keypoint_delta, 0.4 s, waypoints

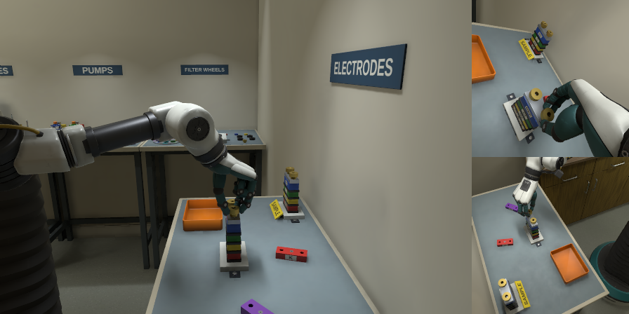R -7 291 666, 0 100 0, 81 0 59, 18, tips 15 30 124, 24 62 126, 6 63 125, -10 42 56, -22 42 51. Base. Camera 432, 0 26 97, 100 0 0

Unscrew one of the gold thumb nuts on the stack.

R501500499524499499477500500t499513496i498491497m500493497r500501499l500500500 B500501500
